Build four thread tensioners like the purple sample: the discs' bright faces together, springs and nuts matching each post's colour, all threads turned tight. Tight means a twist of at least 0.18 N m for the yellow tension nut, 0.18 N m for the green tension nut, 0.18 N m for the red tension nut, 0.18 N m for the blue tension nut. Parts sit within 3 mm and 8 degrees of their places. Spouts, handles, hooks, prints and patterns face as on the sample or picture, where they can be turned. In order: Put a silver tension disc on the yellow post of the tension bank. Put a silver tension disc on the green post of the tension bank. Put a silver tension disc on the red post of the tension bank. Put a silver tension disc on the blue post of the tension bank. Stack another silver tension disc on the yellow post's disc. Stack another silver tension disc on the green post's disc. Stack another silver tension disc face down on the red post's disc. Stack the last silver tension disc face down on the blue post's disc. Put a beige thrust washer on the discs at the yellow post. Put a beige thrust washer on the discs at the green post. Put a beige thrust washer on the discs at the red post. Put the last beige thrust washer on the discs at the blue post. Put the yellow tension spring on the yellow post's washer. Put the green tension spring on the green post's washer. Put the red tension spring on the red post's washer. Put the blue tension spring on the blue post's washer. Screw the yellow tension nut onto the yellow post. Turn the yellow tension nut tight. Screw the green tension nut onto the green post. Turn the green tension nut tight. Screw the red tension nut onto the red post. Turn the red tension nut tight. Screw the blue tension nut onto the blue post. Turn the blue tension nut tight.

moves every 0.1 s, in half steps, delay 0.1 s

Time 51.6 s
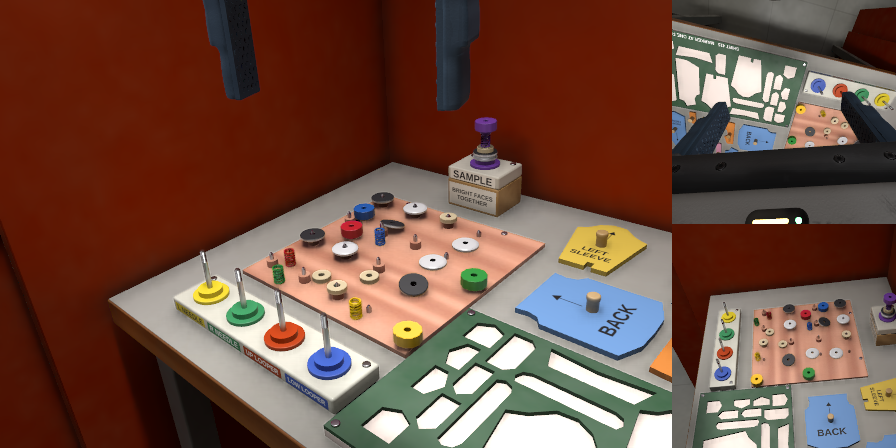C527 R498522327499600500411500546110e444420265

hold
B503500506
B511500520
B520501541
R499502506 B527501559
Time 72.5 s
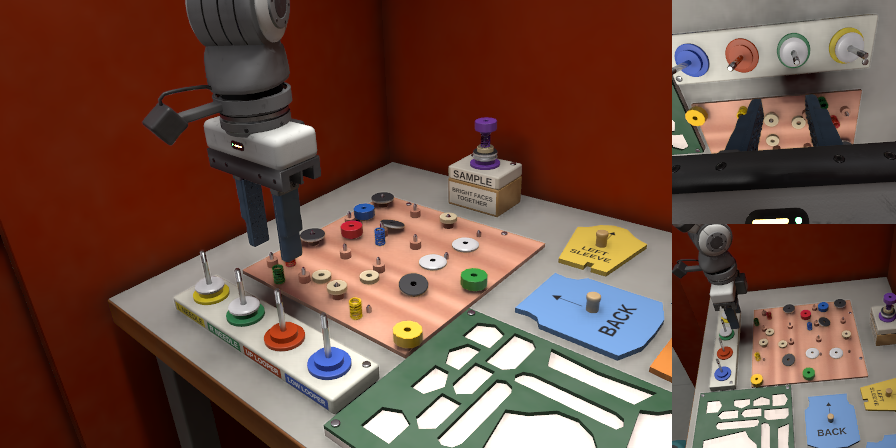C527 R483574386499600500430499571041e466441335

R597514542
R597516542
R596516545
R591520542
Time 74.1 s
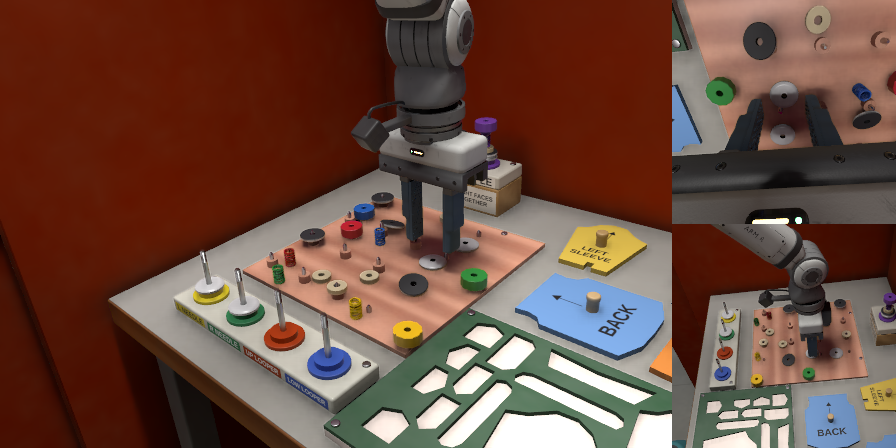C527 R520587402499600500430500571041e486462348

R500528498
R500518498
R500508500
R500504500
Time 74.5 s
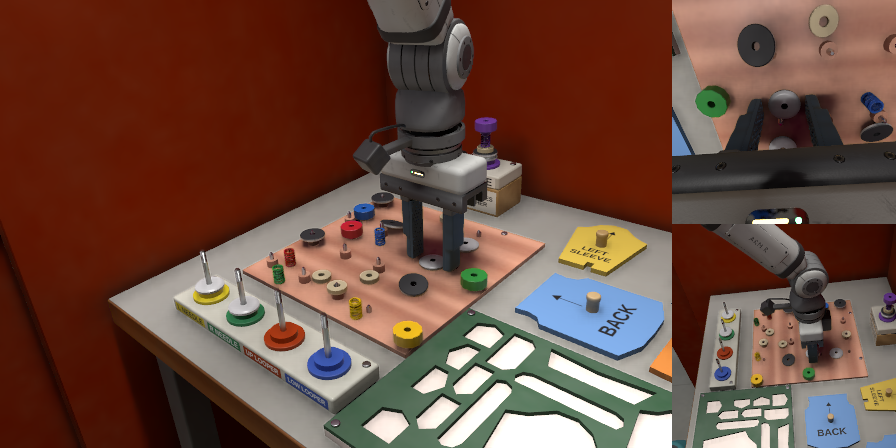C527 R520592402499600500430500571041e487465349

hold
hold
R500500500500500500482
hold
hold
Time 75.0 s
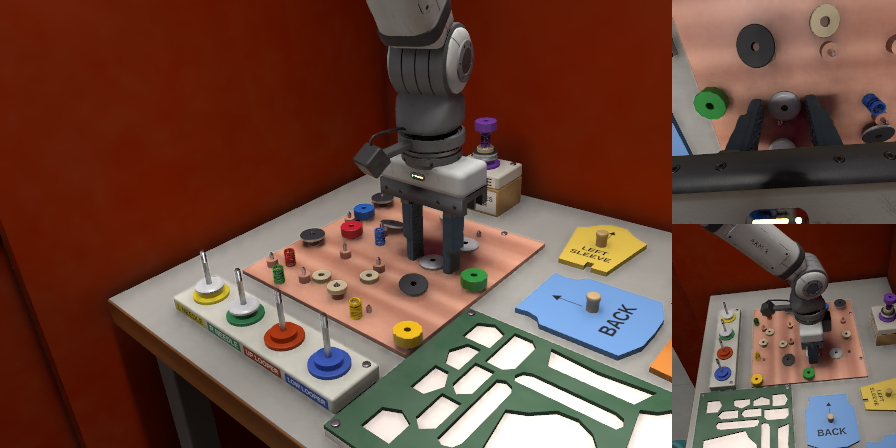C527 R520593402499600500430500571041e487465349

hold
hold
hold
R500498500
R500488500500500500490
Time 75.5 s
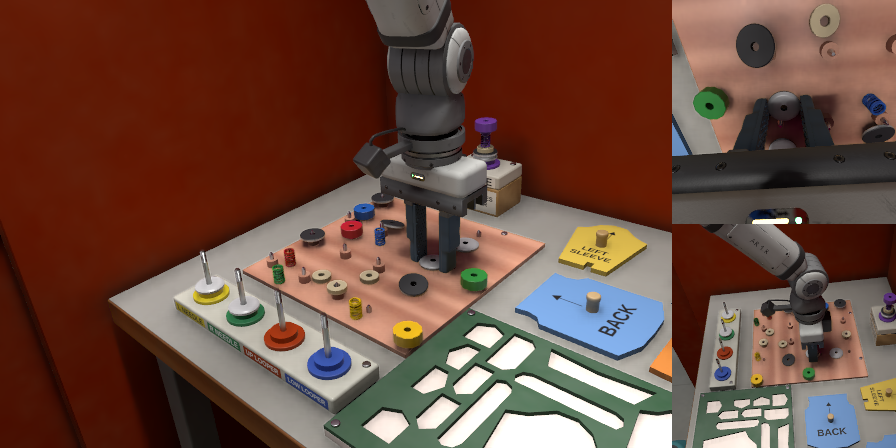C527 R520593402499600500430500571031e487465349

R498476498
R495458497
R490440492
R472436475
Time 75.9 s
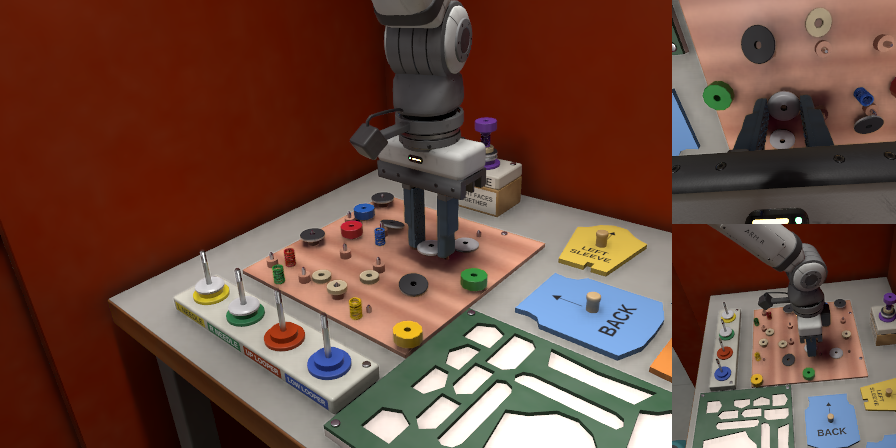C527 R519584402499600500430499571031e485459346

R449440456
R432456443
R425474436
R424486435
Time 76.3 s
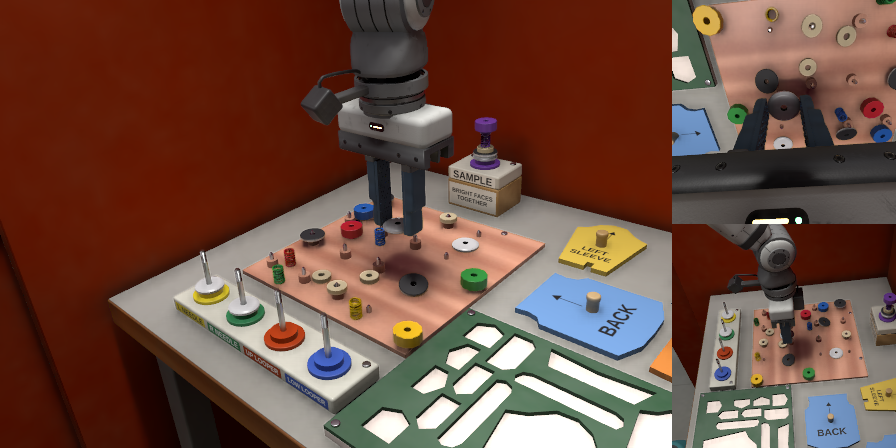C527 R505575390500600500430500571031e476446337

R424488435
R422490435
R422490435
R430494441
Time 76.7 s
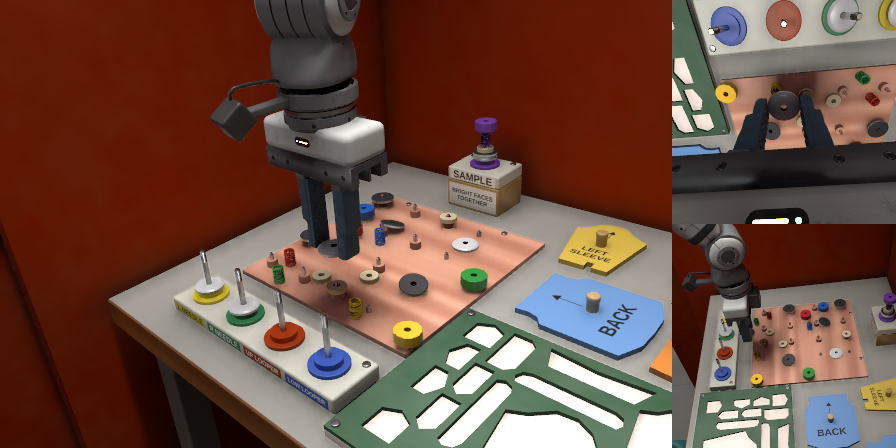C527 R489572376500600500430500571031e467437328

R442500449
R462510467
R480514484
R493510495
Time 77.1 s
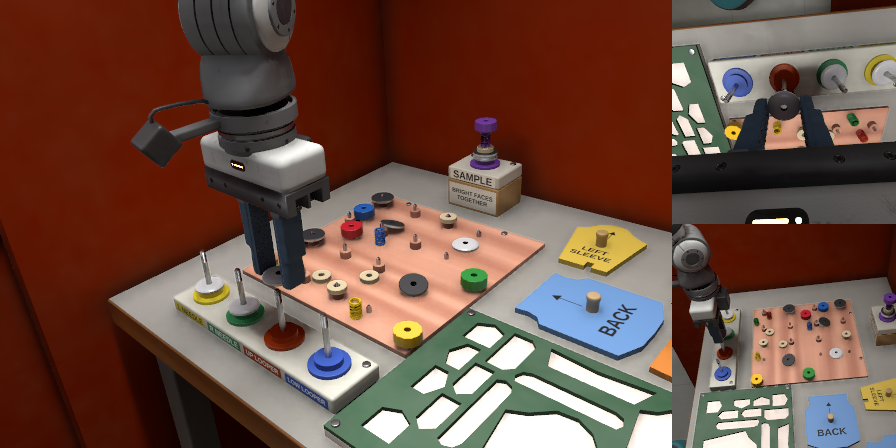C527 R480574368499600500430500571031e463434326

hold
hold
R502500500
R502504500
R500506500
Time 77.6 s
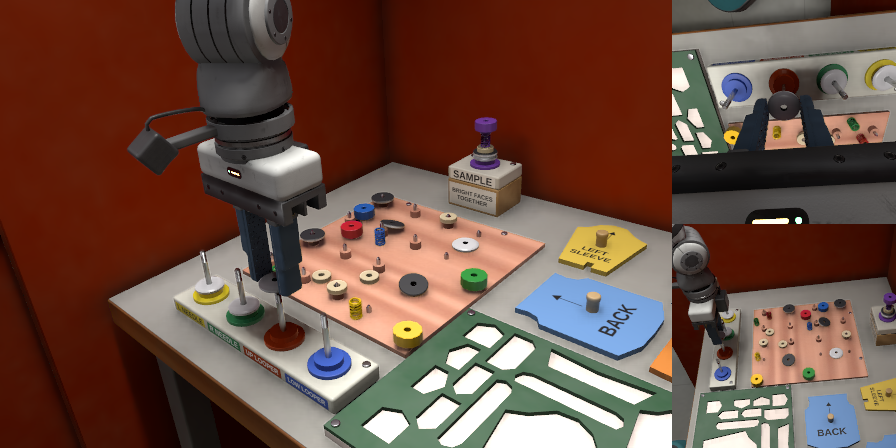C527 R479574368499600500430500571031e463434326

R498508500
R500510500
R500510500
R500510500
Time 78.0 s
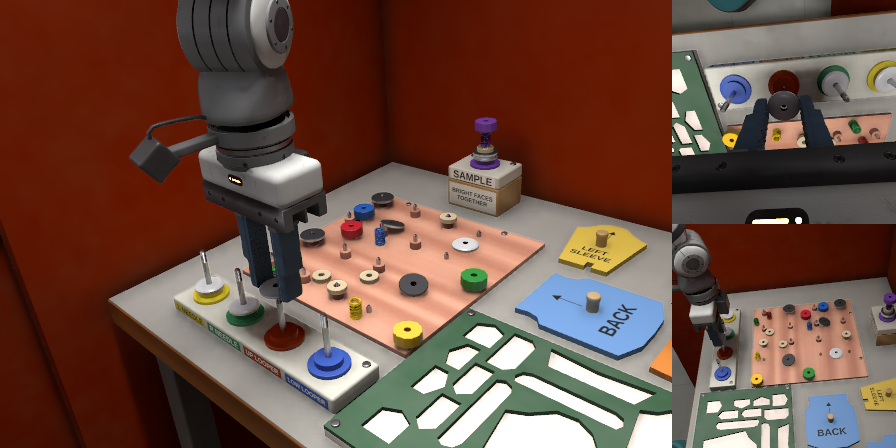C527 R479576368499600500430500571031e464436328

R500510500
R500512500
R500512500
R500510500
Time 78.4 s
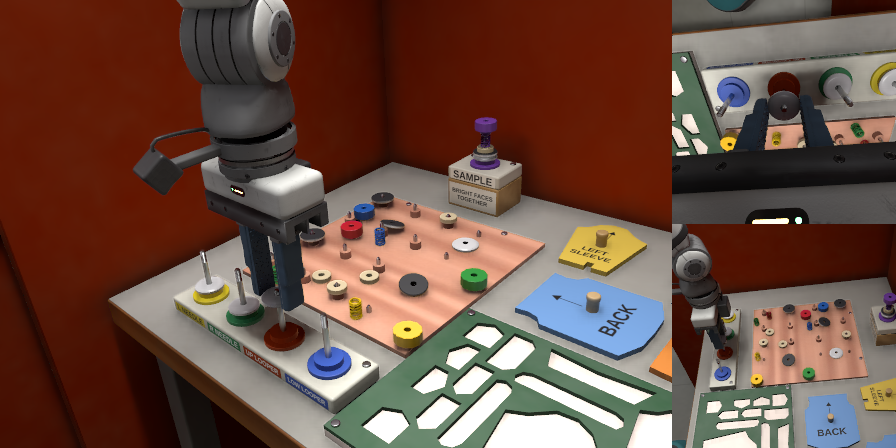C527 R479579368499600500430500571031e464437330

R500508500
R500510500
R500512500
R500512498
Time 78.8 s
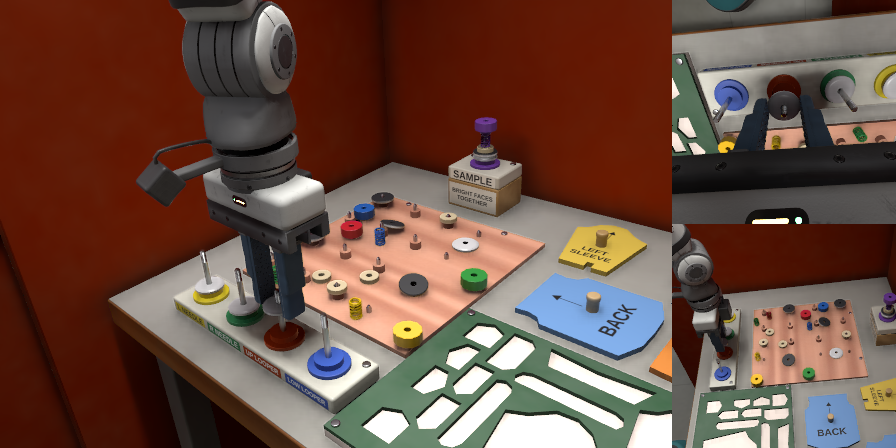C527 R479581368499600500430500571031e465438332

R500510498
R500510500
R500510500
R500510500
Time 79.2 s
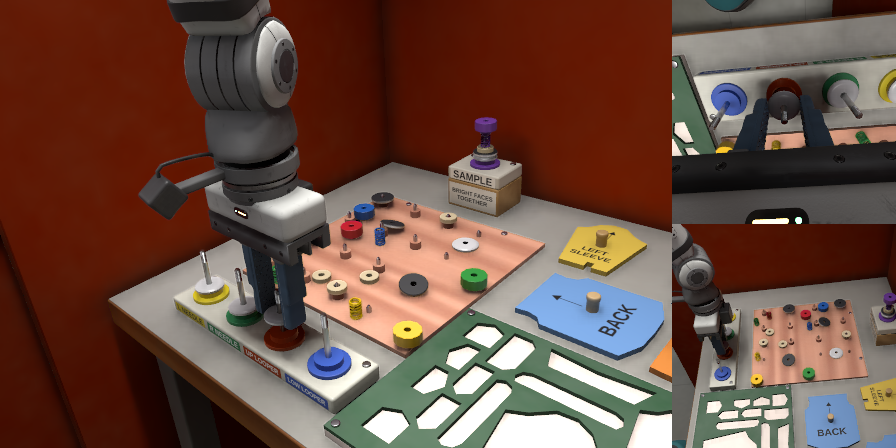C527 R479584368499600500430500571031e466440334

R500510500
R500510500
R500510500
R500510500
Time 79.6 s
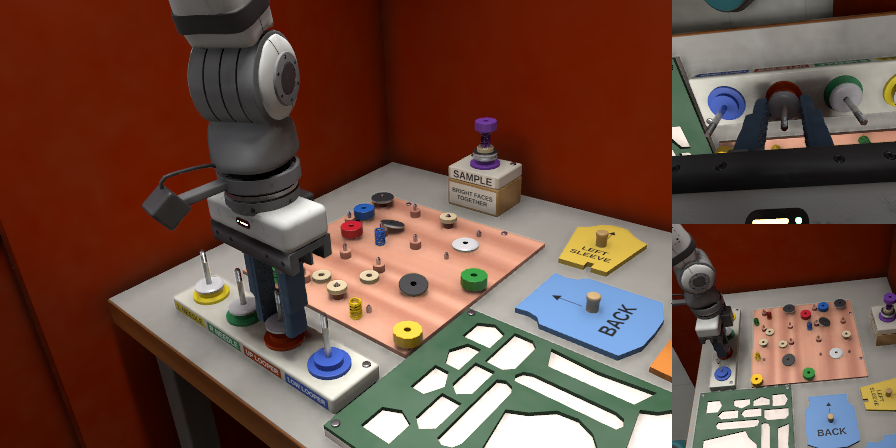C527 R479586368499600500430500571031e467441335

hold
hold
R500500498
hold
R500500500500500500511
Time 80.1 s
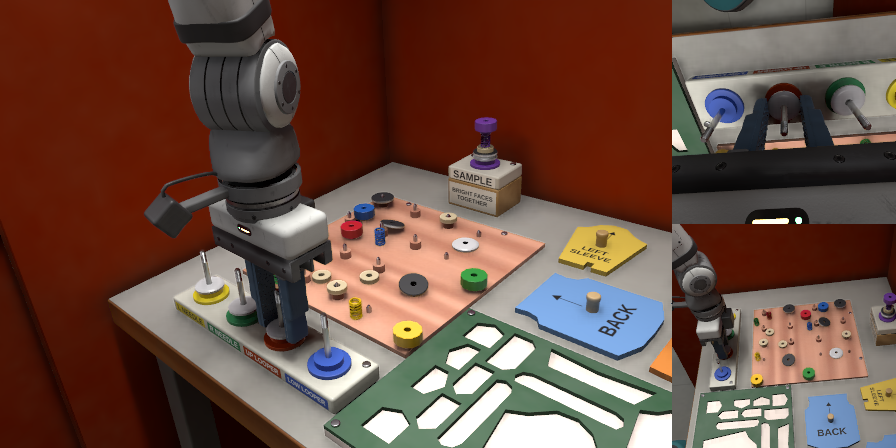C527 R479587368499600500430500571031e467442336

hold
hold
hold
R500498500
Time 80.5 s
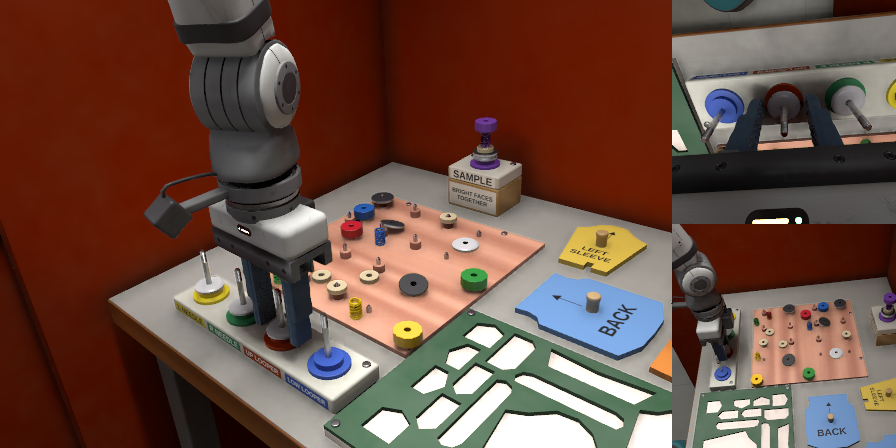C527 R479587368499600500430500571042e467442336

R500488500
R500472500
R502448502
R510432508
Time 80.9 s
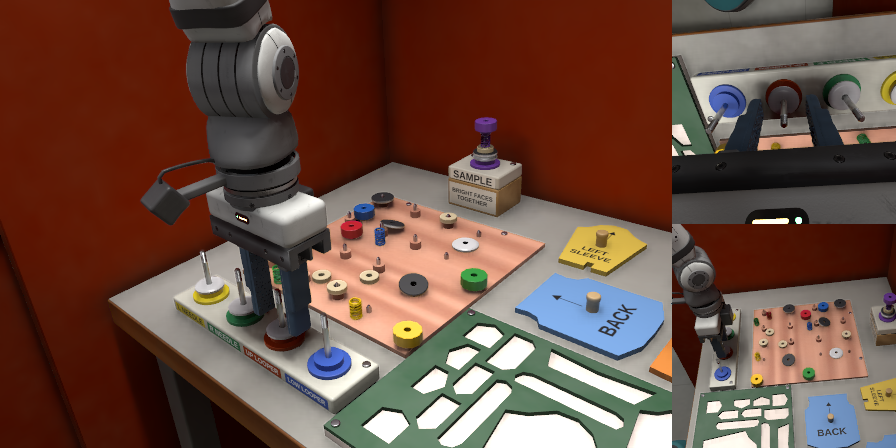C527 R480581368499600500430500571042e465438331

R537446529
R565472553
R580496567
R582508566
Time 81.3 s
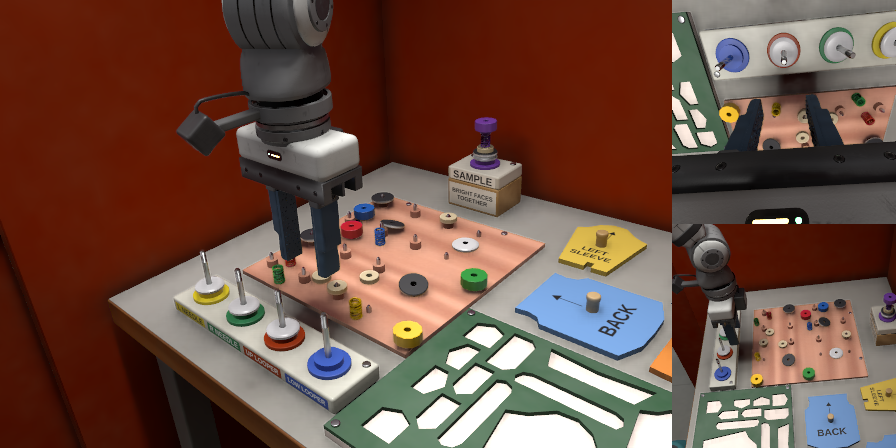C527 R492574378499600500430500571042e469439330

R582512566
R580512569
R580512569
R580512567
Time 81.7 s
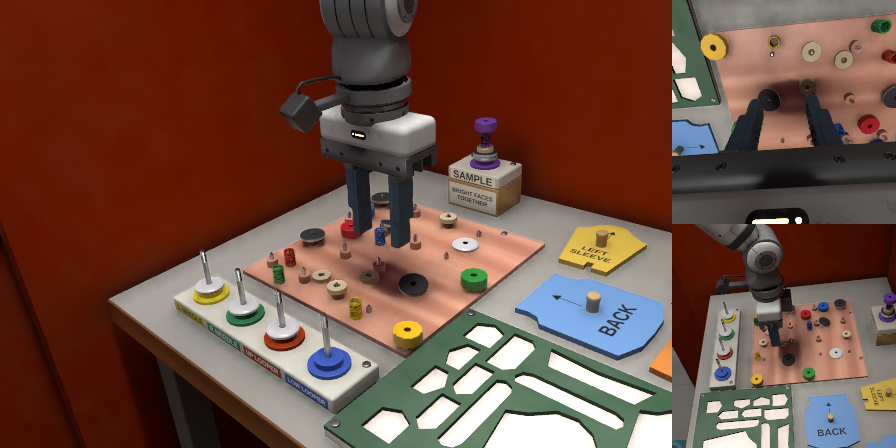C527 R509576393499600499430500571042e479449339

R582514566
R579516565
R570522559
R558528549
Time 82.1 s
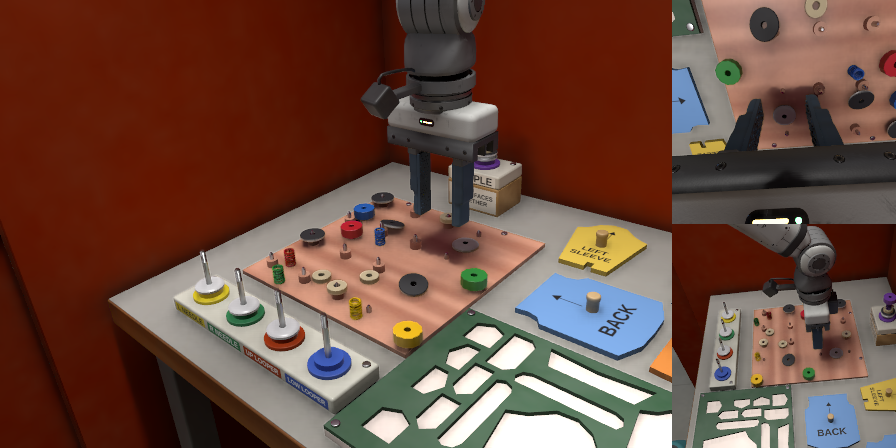C527 R526580407499600499430499571042e488462347

R535528529500502498500
R515524511
R502514502
R500504500
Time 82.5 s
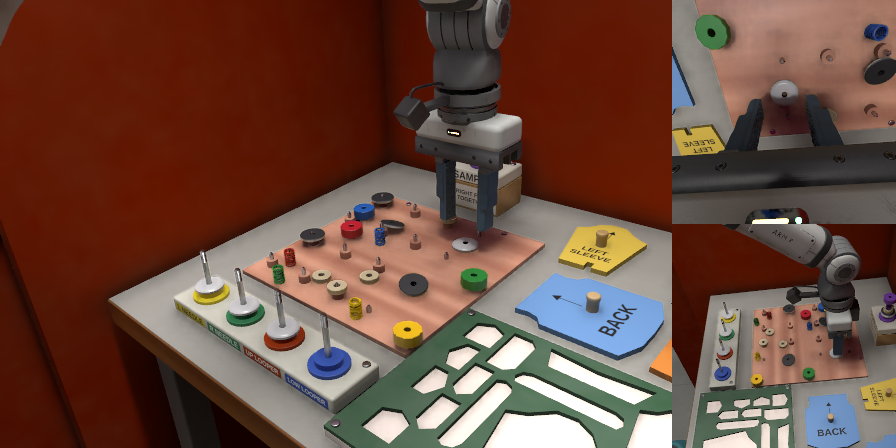C527 R531585411499600499430500572042e491470350

hold
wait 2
R500506500
R500514500
R498524500
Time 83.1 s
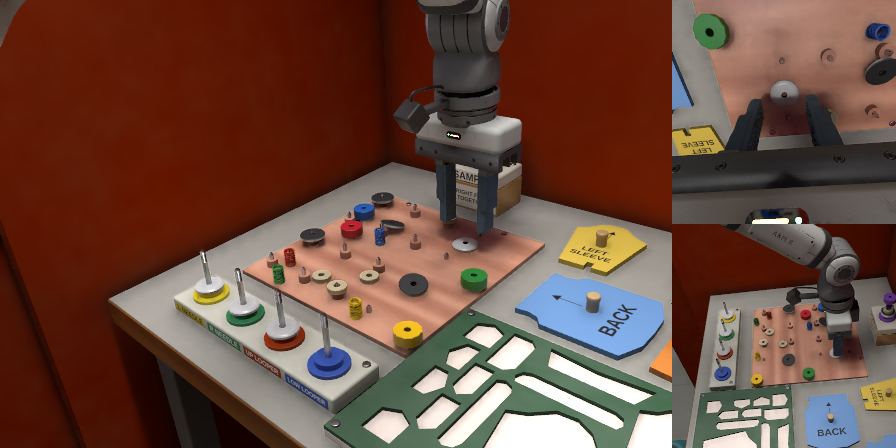C527 R531586411499600499430500572042e491470351

R498528500
R500524500
R500516500
R500510498
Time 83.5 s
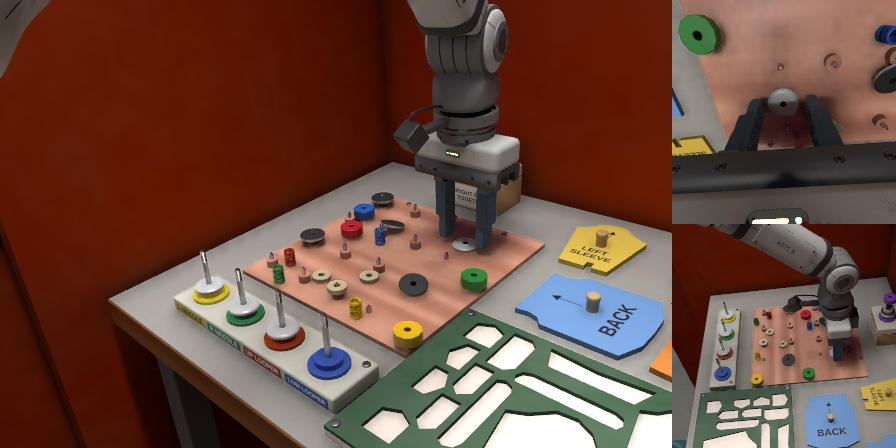C527 R531592411499600499430500572042e492473352

hold
hold
R500500500502500500482
hold
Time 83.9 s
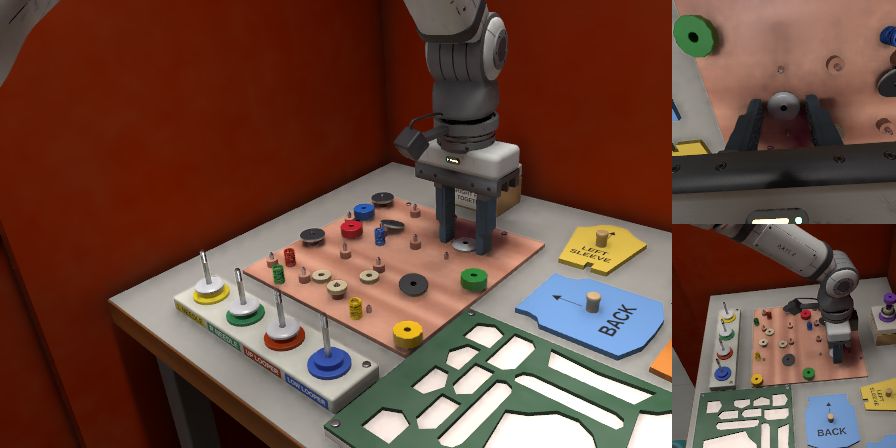C527 R531593411499600499430500572042e492474352

hold
hold
hold
hold
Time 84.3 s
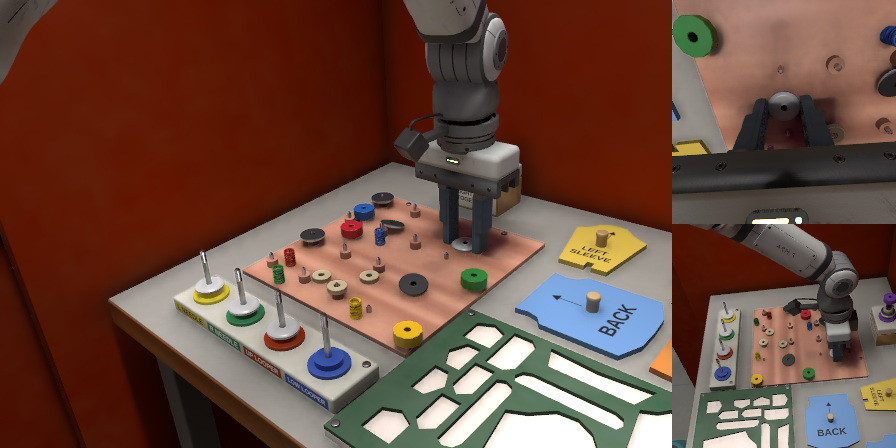C527 R531593411500600500430500572031e492473352

R500498500
R500488500500500500490
R500474498
R497454495
R491438488
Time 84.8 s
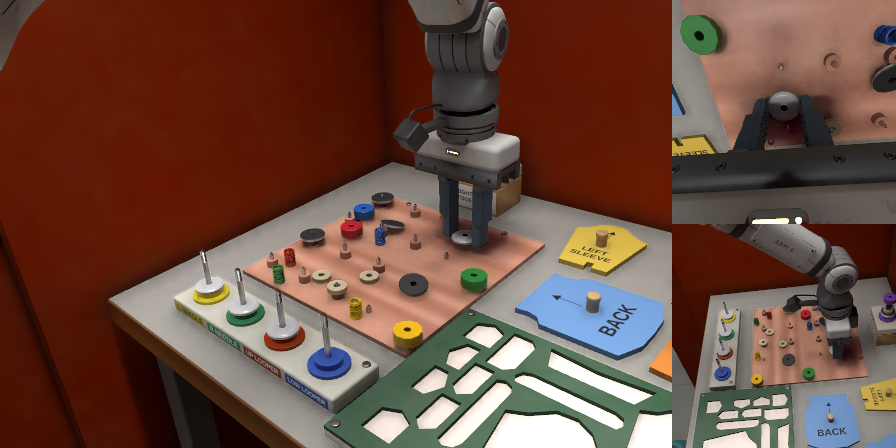C527 R531587411500600500430500572031e491470350

R474436465
R454444440
R443460424498498500500
R439478419
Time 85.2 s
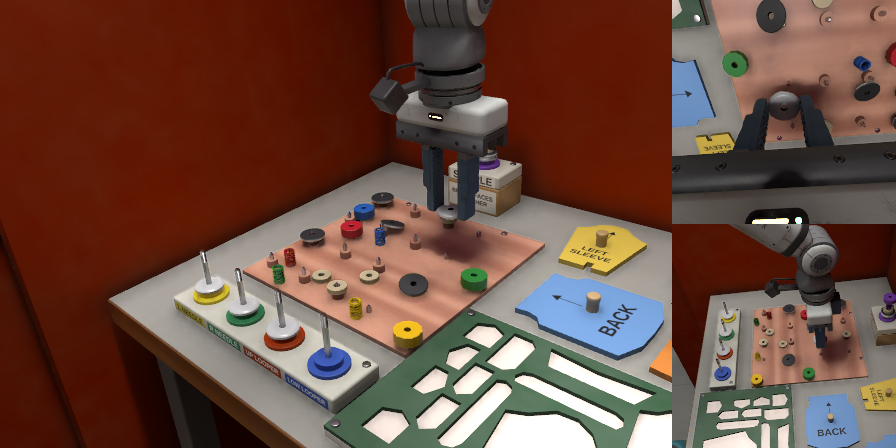C527 R522576399500600500430500571031e484454341

R439488417
R437490415
R437490415
R437492415
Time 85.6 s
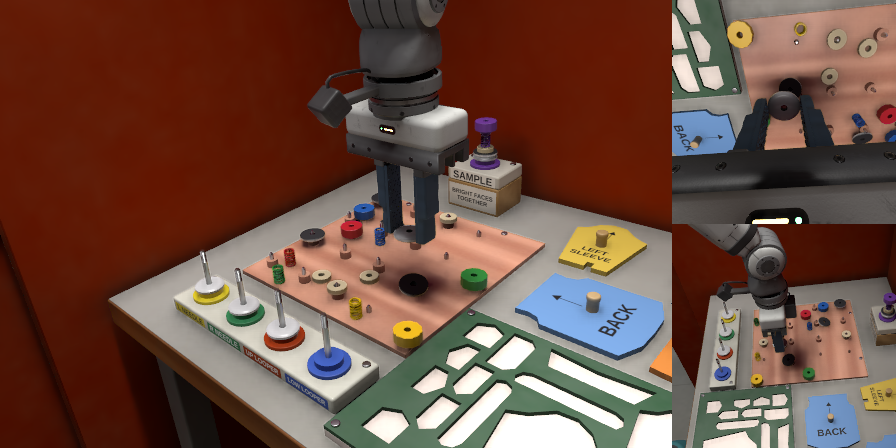C527 R508573381500600500430500571031e477442331

R437492417
R437492417
R443496424
R451502435
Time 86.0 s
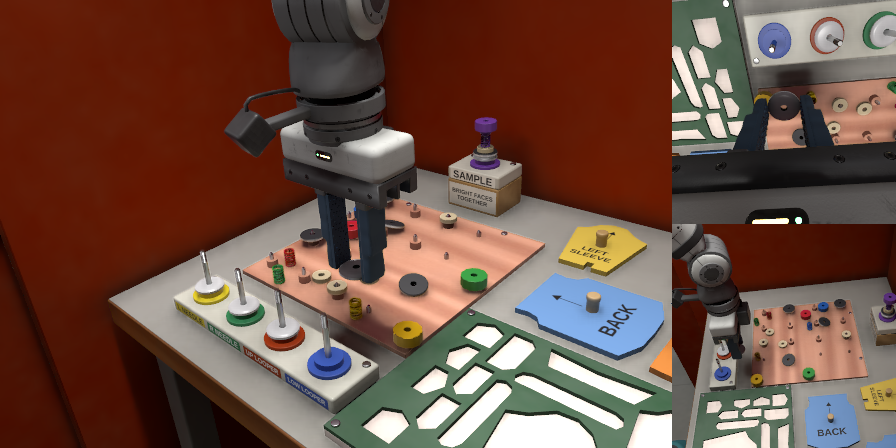C527 R495572363500600500430500571031e470434322

R468510458
R485516479
R494512493
hold
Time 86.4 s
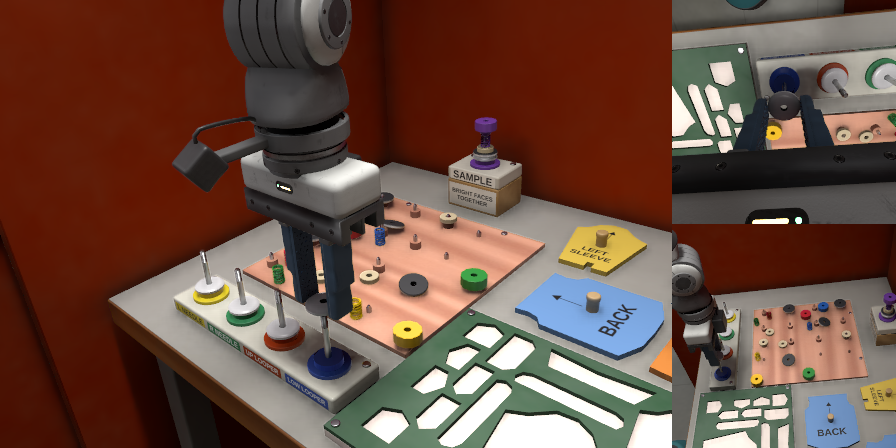C527 R490574357500600499430500571031e469433320

hold
hold
hold
R500502500
R500504500
